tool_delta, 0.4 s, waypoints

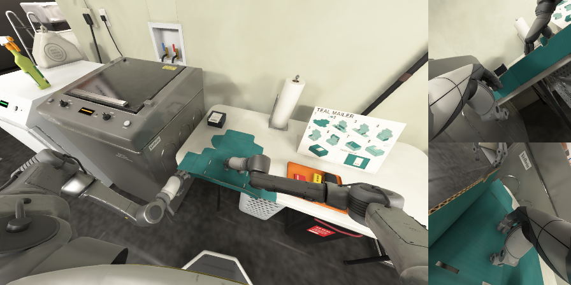R 113 705 456, 8 95 31, -91 -5 40, 59, tips 12 13 134, 25 88 135, 6 89 135, -11 89 131. L -152 687 366, 20 83 53, -30 56 -77, 53, tips 13 -18 134, 25 -86 136, 6 -89 135, -11 -89 131. Base. Head 11 46. Camera 1466, 0 72 69, 100 0 0

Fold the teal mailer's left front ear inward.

R504498510501501499504t500498499i503506501m500500500r500500500 L495488538497505508506t499505500i500498500m500501500r500500500 B500500500
